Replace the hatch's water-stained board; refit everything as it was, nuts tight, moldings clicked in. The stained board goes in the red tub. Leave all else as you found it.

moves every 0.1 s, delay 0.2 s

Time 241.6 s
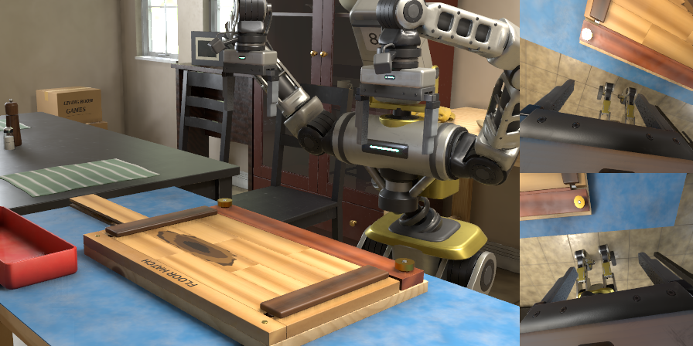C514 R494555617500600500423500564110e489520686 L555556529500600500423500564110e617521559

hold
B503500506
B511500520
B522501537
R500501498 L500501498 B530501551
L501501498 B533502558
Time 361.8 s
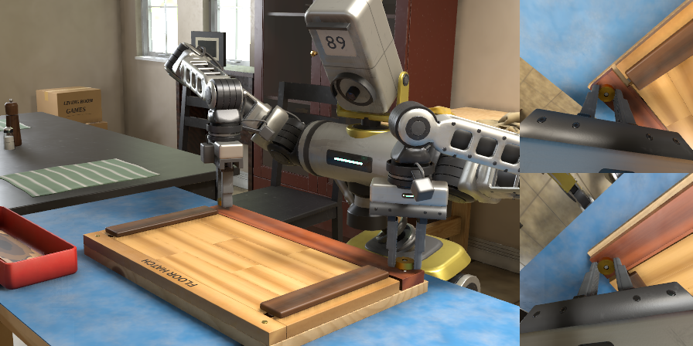C514 R482596584500600500510500400027e459530652 L556596501500600500409500542027e624562507

R501500500500541500500 L500500499500541501500
R501500500500519500500 L500500499500519501500
hold
hold
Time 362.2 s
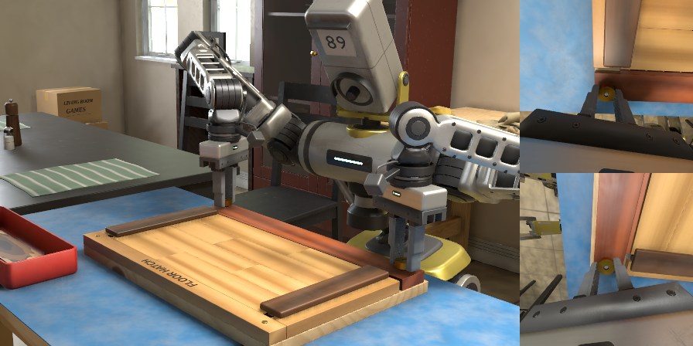C514 R482596584500600500445500416027e464525652 L556596501500600500456500590027e624562506

R501500500500500500515 L500500499500499500515
hold
hold
hold
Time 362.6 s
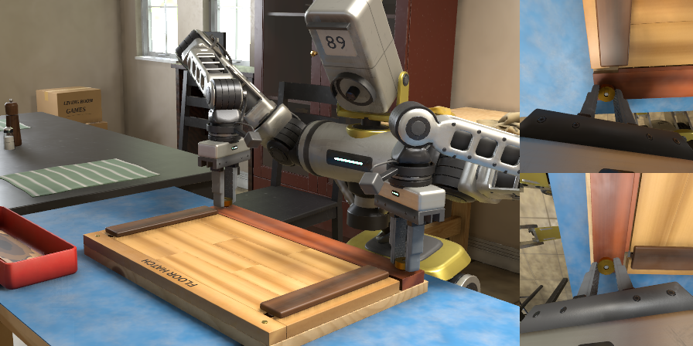C514 R483596584500600500444500417042e464525652 L556596500500600500457500590042e624562506

R500500500500494500500 L500500501500495501500
R500500500500474499500 L500500500500475500500
R500500500500454499500 L500500500500455500500e500496501
R499501500500446500500 L499500500500446500500
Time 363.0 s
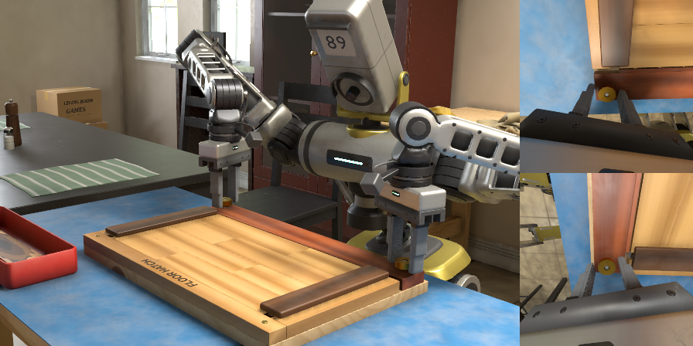C514 R483596584500600500451500413042e462527652 L556596501500600500450500587042e624562506

R500500500500445500500 L500500500500444500500
R500500500500445500500e491512498 L500500500500444500500
R500500500500444500500 L500500500500445500500
R501500500500444500500 L500500501500445500500e502495502
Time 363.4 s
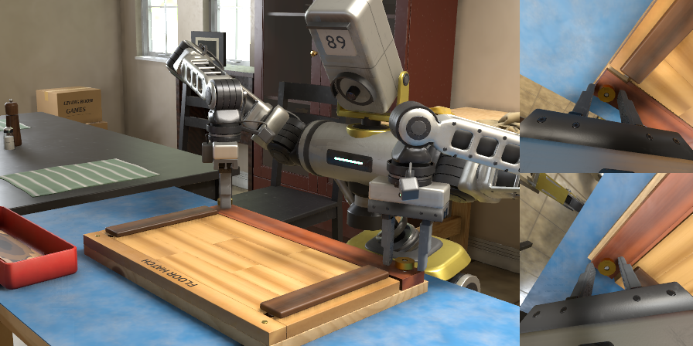C514 R483596584501600500529500404042e457533651 L556596500500600500403500524042e625561507

R500500500500445500500 L500500500500444500500
R500500500500445500500 L500499500500444500500
R500500500500444500500e493511498 L500500500500444500500
R500500500500444499500 L500501500500445500500
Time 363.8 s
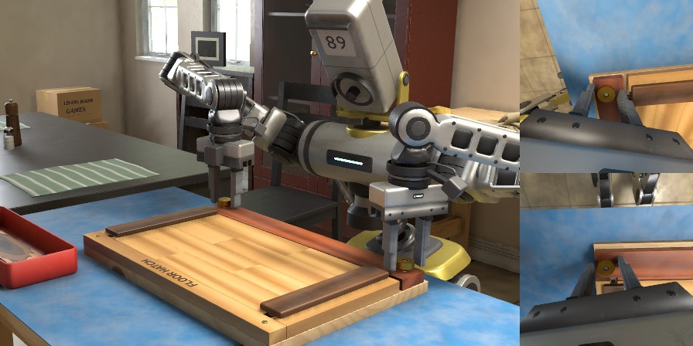C514 R483596584500600500590500457042e453539650 L556596500500600500417500444042e625560507

R500500500500445499500 L500500500500445500500
R500501500500445500500e495510498 L500500500500444500500e502496502
R500500500499445500500 L500500500500444500500
R500500500500444499500 L500500500499445500500
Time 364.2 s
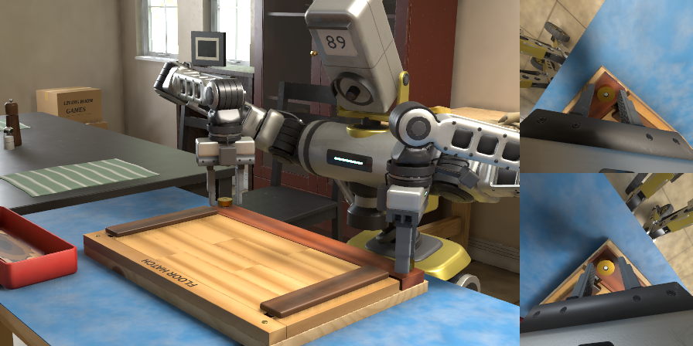C514 R483596584500600501592500538042e451544649 L556596500500600500486500401042e625559508

R499500500500444500500e496510497 L500500500500445500500
R500500499500445500500 L500500500500444500500
R501500500500445500500 L500500500500444500500e501497501
R500501500500444500500 L500500500500444500500
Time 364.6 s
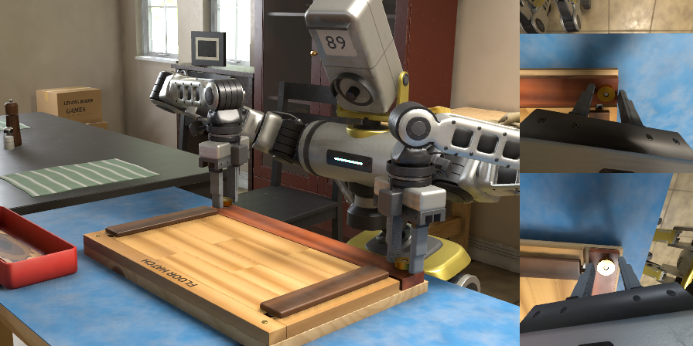C514 R483596584500600500533500594042e449549647 L556596500500600500564500423042e625558508

R500500500500444500500e497509497 L500500500500445500500
R500500500500445500500 L500500500500445500500e501495502
R500500500500445500500 L500500500500444500500
R500500500500444500500 L500499500500444500500
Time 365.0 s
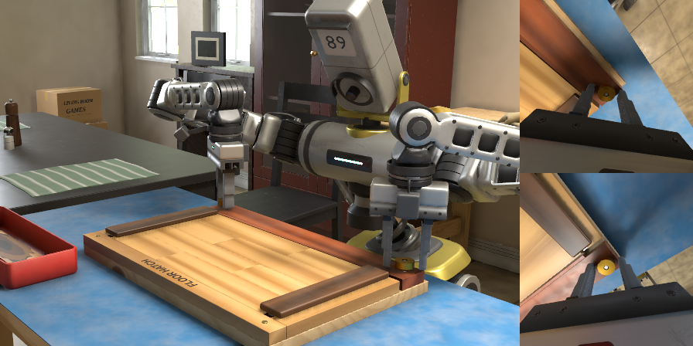C514 R483596584500600500452500588042e447553646 L556596500500600500600500496042e626557508

R500500500500444500500e498509496 L500500500500445500500
R500500500500445500500 L500500500500445500500
R500500500500450500500 L500500500500450500500e501495502
R500500500501470500500 L500500500500469500500
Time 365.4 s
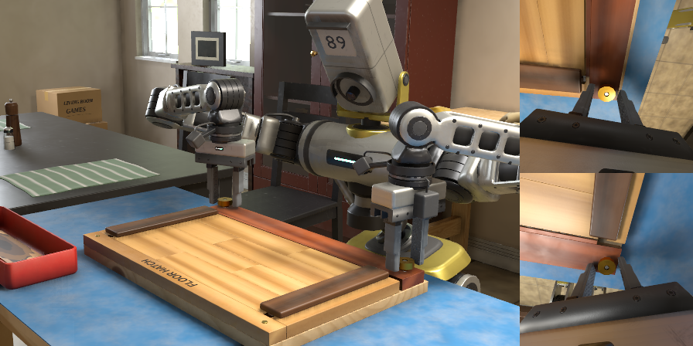C514 R483596584500600500403500523042e446558644 L556596501500600500570500572042e626556509

R500500500501490500500
hold
R500500500500500500460 L500500500500500500460
R500500500500500500460 L500500500500500500460
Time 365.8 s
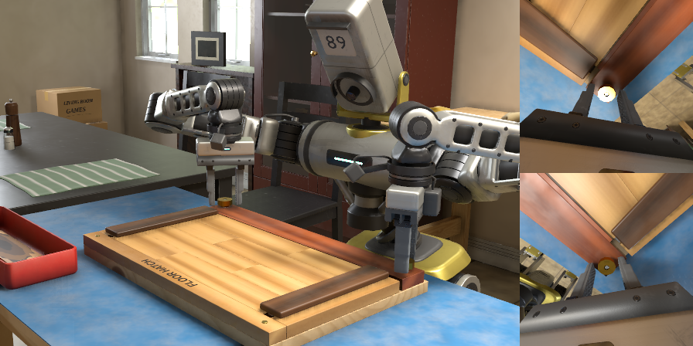C514 R483596584500600501401500486042e446559643 L556596501500600500538500592042e626555509

R501500500499500500473 L500500500500500500467
hold
R501500500500506500500 L500500499500506500500
R501500500500526500500 L500500499500526500500
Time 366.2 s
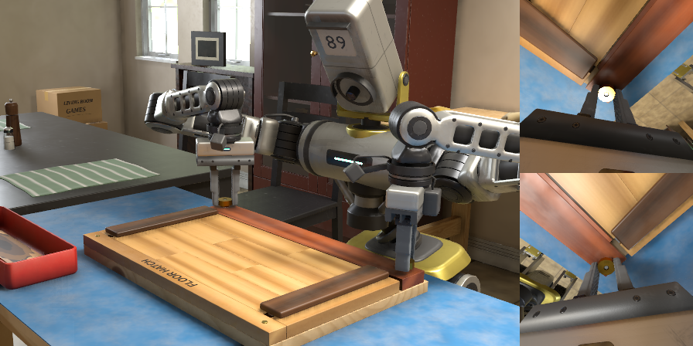C514 R483596584500600500401500486027e446559643 L556596501500600500538500593027e626555509

R501500500500545500500e502490504 L500500499500545500500
R501500500500554500500 L500500500500554500500
R501500500500556500500 L500500500500556500500
R501500500500557500500e503489505 L500500500500556500500
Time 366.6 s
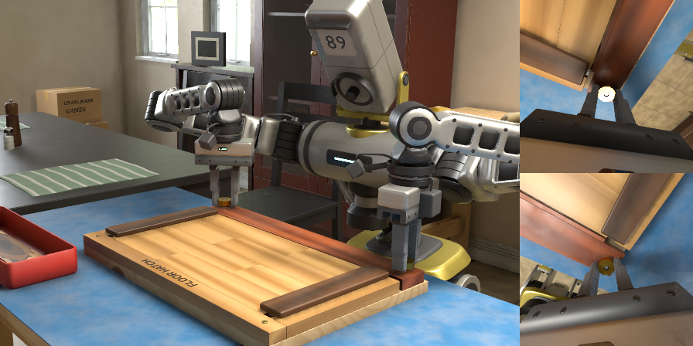C514 R483596584500600500405500531027e446556645 L556596501500600500575500566027e626556509

R501500500500557500500 L500500500500556500500e499500500
R500500500500556500500 L500500500500556500500
R500500500500556500500 L500500500500555500500
R500500500500556500500e504489504 L500500500500555500500
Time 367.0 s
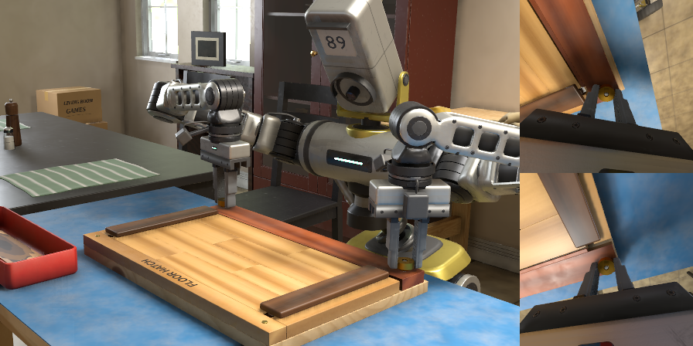C514 R483596584500600500460500592027e448552646 L556596501500600500599500487027e626557508

R500500500500556500500 L500500500500556500500
R500500500500555500500 L500500499500556500500
R500500500500555500500e505488503 L500500499500556500500e500500500
R500500500501556500500 L500500499500556500500
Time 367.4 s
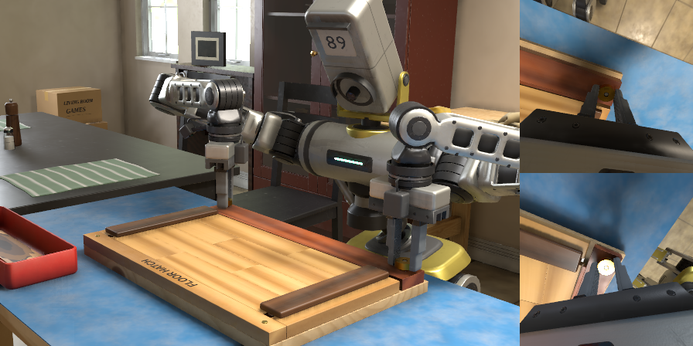C514 R483596584500600500542500591027e449548648 L556596501500600500557500418027e625559508

R500500501501556500500 L500500499500555500500
R501500501501556500500e506488503 L500500499500555500500
R501500501501555500500 L500500499500556500500
R501500501501555500500 L500500499500556500500e500500500
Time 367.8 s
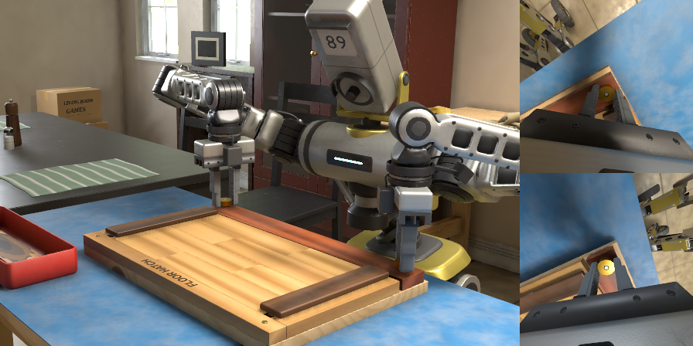C514 R483596584500600500595500530027e451543649 L556596501500600500478500403027e625560507

R501500501501556500500 L500500499500555500500
R501500501501556500500e508486502 L500500499500555500500
R501500501501555500500 L500500499500556500500
R501500501501555500500 L500500499500556500500
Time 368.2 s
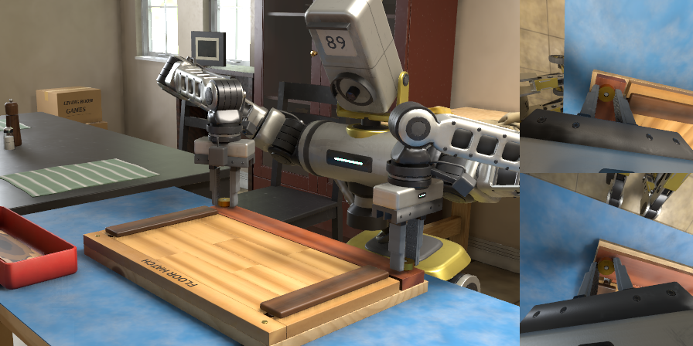C514 R483596584500600500586500449027e454537651 L556596501500600500413500451027e625560507

R501500501501556500500e510486502 L500500499500556500500
R501500500501556500500 L500500499500555500500
R501500500501555500500 L500500499500555500500e500500500
R501500500501555500500 L500501499500556500500
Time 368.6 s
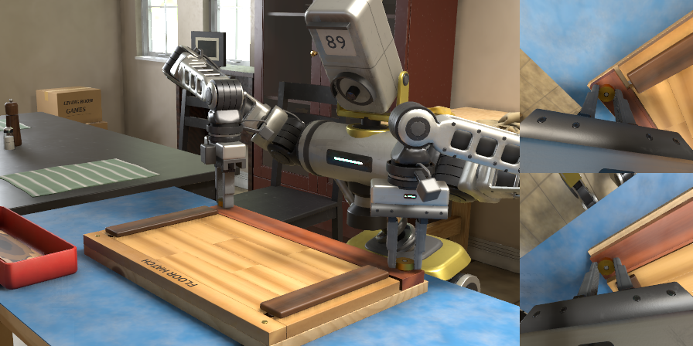C514 R482596584500600500520500402027e458532651 L556596501500600500406500533027e624562506

R501500500501550500500e513485501 L500501499500551500500
R501500500500530500500 L500500499500530500500
R501500500500511499500 L500500499500510500500
hold
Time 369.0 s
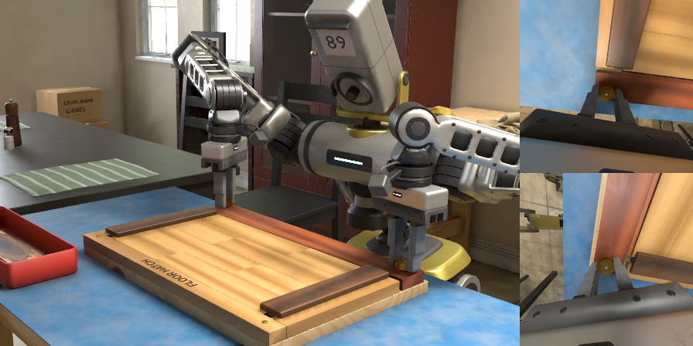C514 R482596584500600500447500415027e463526652 L556596501500600500454500589027e624562506

hold
R501500500500499500515 L500500499500499500515
hold
hold
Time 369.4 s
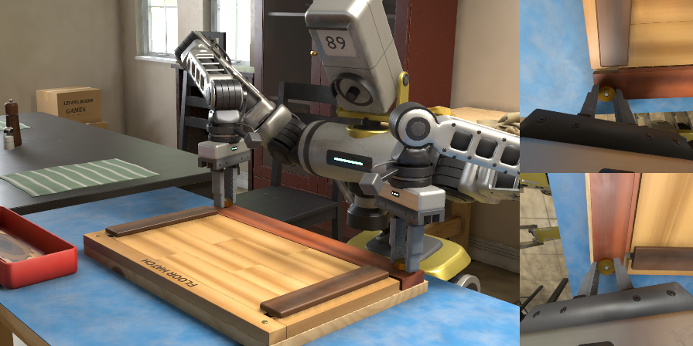C514 R482596584500600500444500417027e463526652 L556596501500600500457500590028e624562506

hold
R500500500500495499500 L500500500500495500500
R500500500500478499500 L500500500500475500500
R499500500500461500500 L500500500500455500500e501496501
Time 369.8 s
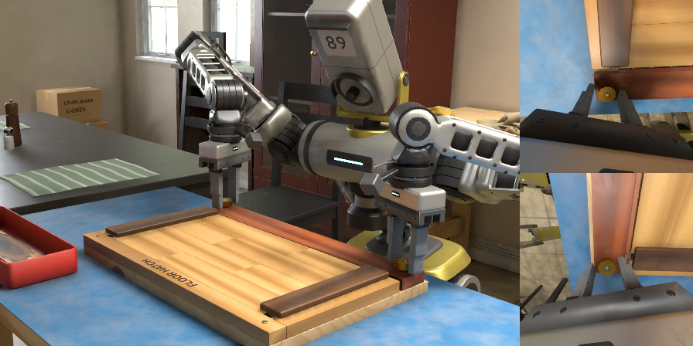C514 R483596584500600500445500417042e463526652 L556596500500600500456500590042e624562506

R499500500500453500500 L500501500500446500500
R500500500500452500500 L499500501500444501500
R500501500500452500500 L500500500500444501500
R500500500500452500500e493510498 L500500500500444500500e501496502
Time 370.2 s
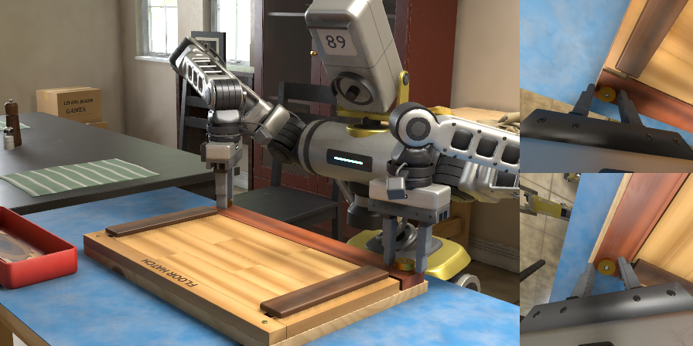C514 R483596584500600500500500400042e458532651 L556596500500600500410500544042e625562507

R500500500500452500500 L500500500500444500500
R500500500500452500500 L500500500500445500500
R500501500500452500500 L500500500501445500500
R500500500500452500500e495509499 L500500500500444500500e501497501
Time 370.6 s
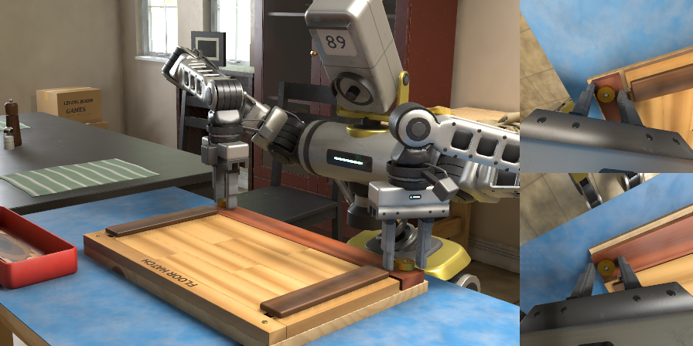C514 R483596584500600500566500425042e455537650 L556596500500600499407500462042e625560507

R500500500500452500500 L500500500500444500500
R500500500500452500500 L500500500500445500500
R500500500500452499500 L500500500500445500500e501497501
R500500500500452499500 L500500500500444500500
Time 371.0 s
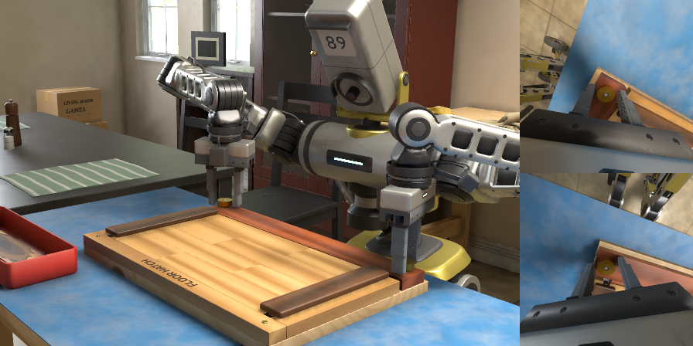C514 R483596584500600500599500488042e452542649 L556596500500600500466500406042e625560507

R500500500500453500500e496508498 L500500500500444500500
R500500500500453500500 L500500500500445500500
R501500500500452500500 L500499500500445500500e502495502
R500500500500452500500 L500500500500444500500
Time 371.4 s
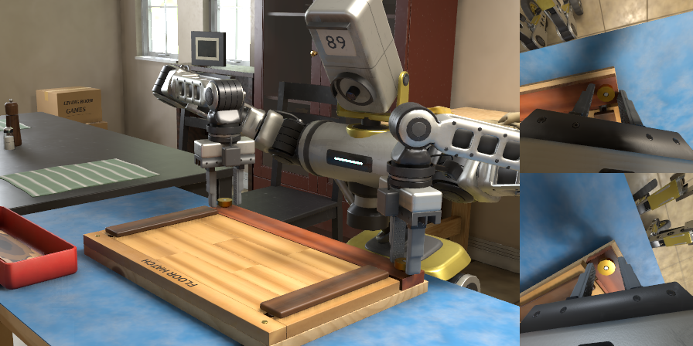C514 R483596584500600500583500556042e450546648 L556596500500600500547500412042e625559508

R500500500500452500500e497507498 L500500500500444500500
R500500500500452499500 L500500500500445500500
R500500500500452499500 L500500500500445500500
R500501500500452500500 L500500500500444500500e500497501
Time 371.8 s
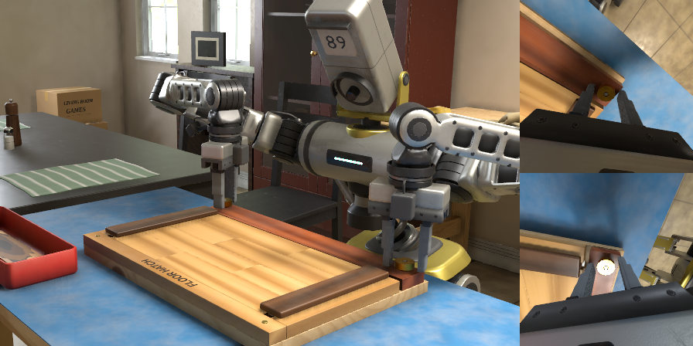C514 R483596584500600500525500597042e448550647 L556596500500600500597500476042e626557508

R500501500500452500500 L500500500500444500500
R500500500500452500500e498506497 L500500501500445500500
R500500500500452500500 L500501500500445500500
R500500500500456500500 L500500500500449500500e500495502
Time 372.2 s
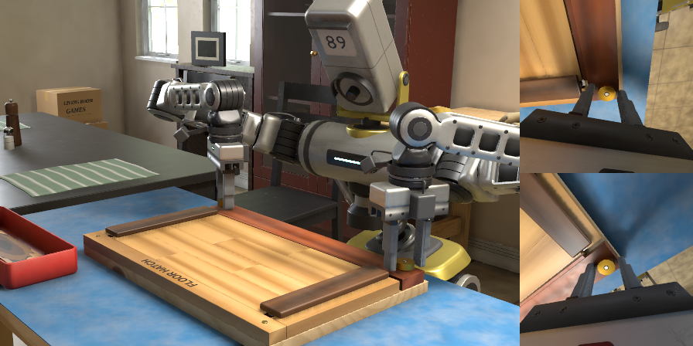C514 R483596584500600500454500589042e447554646 L556596500500600500583500556042e626556509

R500500500500474500500 L500500500500469500500
hold
R500500500500499500500 L500500500
R500500500500500500460 L500500500500500500460
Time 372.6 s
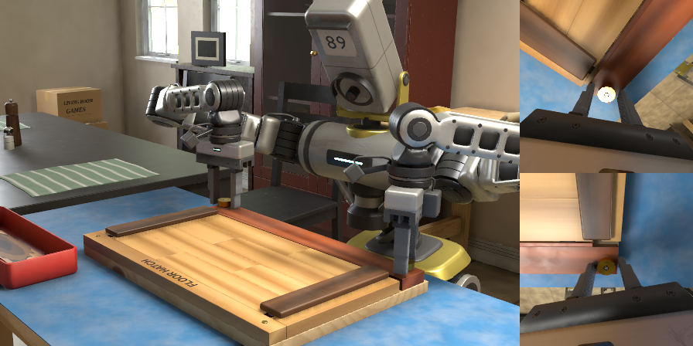C514 R483596584500600500417500556042e446556645 L556596501500600500538501592042e626555509

R500500500500500500460 L500500500500500500460
R500500500500500500473 L500500500500500500460
L500500499500500500490
R500500500500505500500 L500500499500506500490
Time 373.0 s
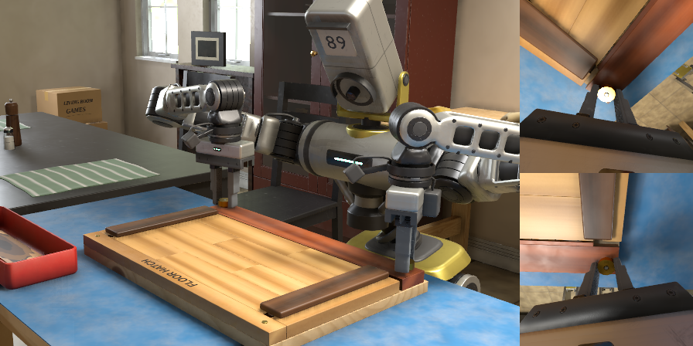C514 R483596584500600500417500555027e446556645 L556596501500600500538500592027e626555509

R500500500500524500500 L500500499500525500490
R500500500500543500500e503490503 L500500499500544500500
R500500500500551500500 L500500499500553500500
R500500500500552500500 L500500499500555500500
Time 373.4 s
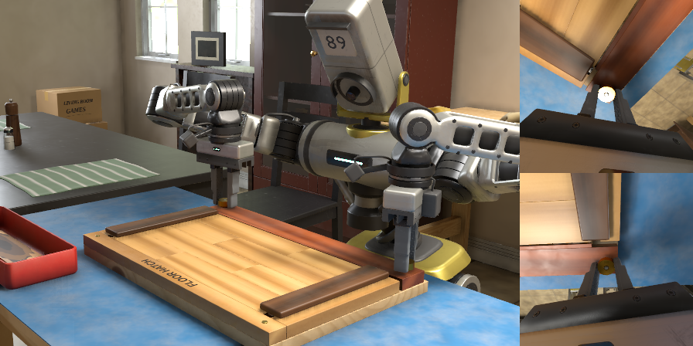C514 R483596584500600500433500574027e447554646 L556596501500600500560500580027e626556509

R500500500500552500500 L500500499500555500500e498502499
R500500500500552500500e504489504 L500500499500554500500
R500500500500552500500 L500500499500554500500
R500500500500551500500 L500500499500555500500
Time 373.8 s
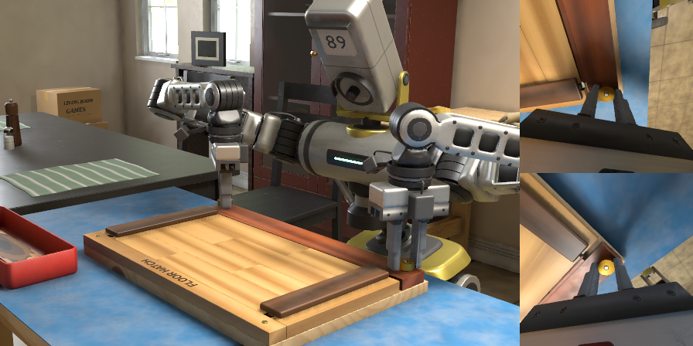C514 R483596584500600500504500600027e448550647 L556596501500600500599500512027e626557508

R500500500500551500500e505489503 L500500499500555500500e499501500
R500500501501552500500 L500500499499555500500
R500500501501552500500 L500500499499555500500
R500500501501552500500 L500500499500554500500
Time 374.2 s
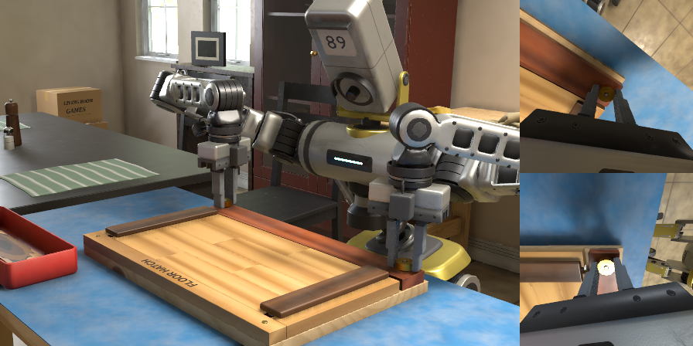C514 R483596584500600500573500568027e450546648 L556596501500600500577500436027e625558508

R500500501501552500500e506487503 L500500499499554500500e500501500
R501500501501552500500 L500500499499554500500
R501500501501552500500 L500500499500554500500
R501500501501552500500 L500500499500554500500
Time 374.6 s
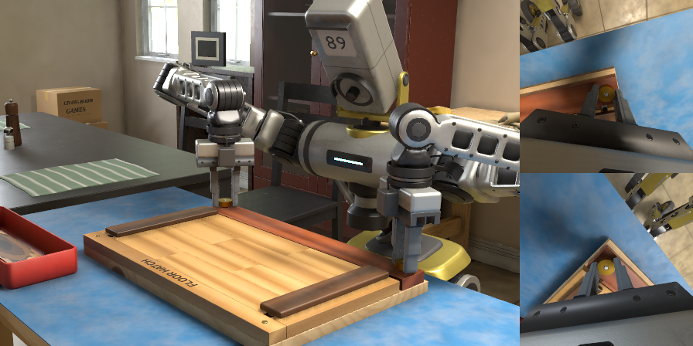C514 R483597584500600500600500497027e452541650 L556596501500600500505500400027e625559507

R501500501501552500500e508487502 L500500499500554500500e500501500
R501500501501552500500 L500500499500554500500
R501500501501552500500 L500500499500554500500
R501500501501552500500e509486502 L500500499500554501500
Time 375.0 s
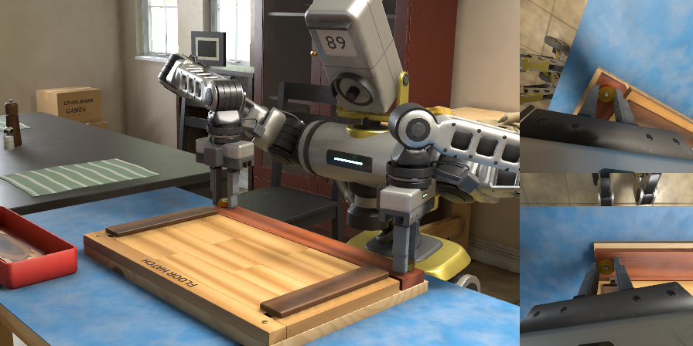C514 R482597584500600500568500427027e455536651 L556596501500600500431500427027e625560507

R501500501501551500500 L500500499500554501500
R501500500500551500500 L500500499500554500500e500500500
R501500500500552500500 L500500499500554500500
R501500500500548500500e512486501 L500500499500550500500
